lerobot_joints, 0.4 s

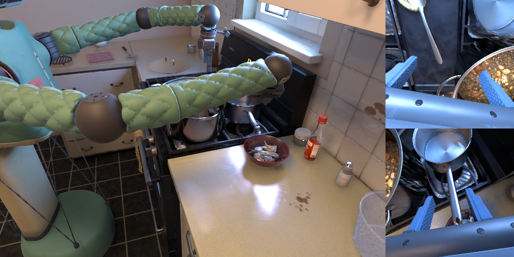R joints 97 33 -92 59 -54 79 -66, 1020 -207 198, 1 58 -81, 100 -1 0, 55. L joints 100 31 -87 86 98 -98 56, 867 101 232, 0 0 -100, 0 -100 0, 110. Torso joints 647. Camera 732 -1010 635, 5 83 -56, 100 -6 0
{"right_j1.pos": 97.0, "right_j2.pos": 33.3, "right_j3.pos": -92.1, "right_j4.pos": 58.9, "right_j5.pos": -54.2, "right_j6.pos": 78.5, "right_j7.pos": -65.8, "right_grip.pos": 50, "left_j1.pos": 100.3, "left_j2.pos": 30.9, "left_j3.pos": -87.2, "left_j4.pos": 86.0, "left_j5.pos": 97.8, "left_j6.pos": -98.3, "left_j7.pos": 55.9, "left_grip.pos": 100, "t1.pos": 647.0}

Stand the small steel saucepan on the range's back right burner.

{"done": true}
